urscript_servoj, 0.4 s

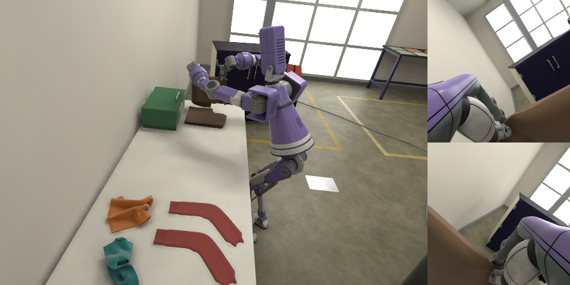R joints 135 34 -99 101 57 -102 106, 595 -175 291, 19 -11 -98, 70 -68 21, 2, tips 14 33 124, 22 48 125, 8 51 127, -13 48 122. L joints 111 6 -59 37 99 -45 -38, 744 -63 298, 27 -43 -86, -54 68 -50, 0, tips 20 -35 124, 22 -51 126, 2 -47 124, -13 -47 122. Torso joints 417. Base. Camera -552 1460 991, 48 -69 -54, -78 -62 9
servoj([2.3520, 0.5974, -1.7197, 1.7672, 0.9864, -1.7777, 1.8526]) # right
rq_move(250) # right
set_thumb([0.014, 0.033, 0.124]) # right
set_index([0.022, 0.048, 0.125]) # right
set_middle([0.008, 0.051, 0.127]) # right
set_ring([-0.013, 0.048, 0.122]) # right
servoj([1.9434, 0.1072, -1.0224, 0.6451, 1.7353, -0.7901, -0.6571]) # left
rq_move(255) # left
set_thumb([0.020, -0.035, 0.124]) # left
set_index([0.022, -0.051, 0.126]) # left
set_middle([0.002, -0.047, 0.124]) # left
set_ring([-0.013, -0.047, 0.122]) # left
set_torso([0.417])
set_base([0.000, 0.000, 0.0000])

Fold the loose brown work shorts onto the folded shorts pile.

servoj([2.3009, 0.5943, -1.7815, 1.8053, 0.9172, -1.7522, 1.9414]) # right
rq_move(255) # right
set_thumb([0.020, 0.071, 0.107]) # right
set_index([0.018, 0.026, 0.113]) # right
set_middle([0.005, 0.037, 0.119]) # right
set_ring([-0.013, 0.048, 0.121]) # right
servoj([1.8676, 0.0710, -0.9695, 0.5776, 1.7654, -0.7633, -0.8102]) # left
rq_move(254) # left
set_thumb([0.020, -0.071, 0.106]) # left
set_index([0.018, -0.026, 0.114]) # left
set_middle([0.005, -0.039, 0.119]) # left
set_ring([-0.012, -0.047, 0.121]) # left
